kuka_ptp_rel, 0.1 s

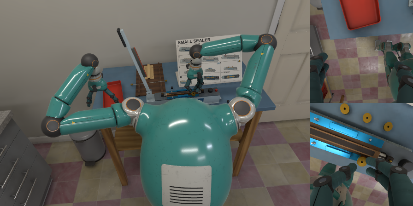R joints 152 60 -94 122 123 -77 146, 366 -59 108, -1 2 -100, 52 -86 -2, 17, tips 0 -18 145, 12 17 147, -12 17 147. L joints 127 147 -56 137 -45 115 -60, 183 404 173, 0 0 -100, 0 -100 0, 126, tips 0 75 145, 12 -74 147, -12 -74 147. Torso joints 357. Base. Camera -554 28 826, 74 11 -66, 8 -99 -8

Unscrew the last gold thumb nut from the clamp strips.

R: PTP_REL {A1 -0.28, A2 -0.06, A3 -0.15, A4 0.27, A5 -0.39, A6 0.35, A7 0.19}
R: GRIP(17.4)
